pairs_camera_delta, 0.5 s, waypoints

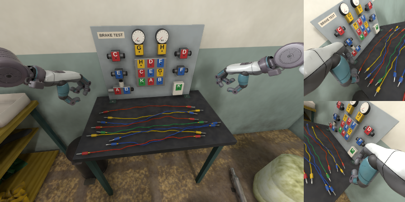R 367 -62 616, -10 70 71, -59 -61 52, 10, tips 24 37 133, 26 79 135, 8 54 93. L -315 -15 549, 8 68 73, -39 70 -61, 10, tips 24 -36 133, 26 -80 135, 9 -54 93. Base. Head -3 38. Camera 557, 0 -79 -62

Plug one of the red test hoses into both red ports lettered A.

R: position x=-46 y=+36 z=+121 rotation rx=-1.4 ry=+29.9 rz=+8.3 grip=-1 thumb thumb_x=+0 thumb_y=+0 thumb_z=+0 index index_x=+0 index_y=+0 index_z=+0 middle middle_x=+0 middle_y=+0 middle_z=+0 | L: position x=-17 y=+30 z=+133 rotation rx=-4.0 ry=-29.6 rz=-8.7 grip=+1 thumb thumb_x=+0 thumb_y=+0 thumb_z=+0 index index_x=+0 index_y=+0 index_z=-1 middle middle_x=+0 middle_y=+1 middle_z=+0 | base forward=+0 left=+0 turn_left=+0.0
